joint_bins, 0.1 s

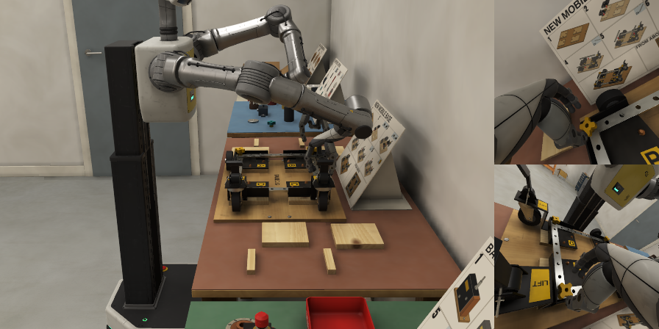R joints 77 63 -98 66 -47 91 43, 579 -343 932, 0 0 -100, -82 57 0, 47, tips 13 19 134, 26 83 135, 7 82 135, -11 44 71. L joints 105 33 -108 104 -120 63 -68, 584 15 933, 0 0 -100, -100 -10 0, 48, tips 13 -18 134, 25 -83 135, 7 -83 135, -11 -43 71. Torso joints 737. Base. Camera 398 -1955 1508, -3 94 -33, 100 3 -2

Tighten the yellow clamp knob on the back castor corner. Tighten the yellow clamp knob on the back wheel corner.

130 129 128 129 128 130 129 142 128 126 128 128 130 128 128 131 128 128 128 128 130 130 129 129 130 128 127 145 128 130 128 128 126 128 128 125 128 128 128 128 128 128 128 128
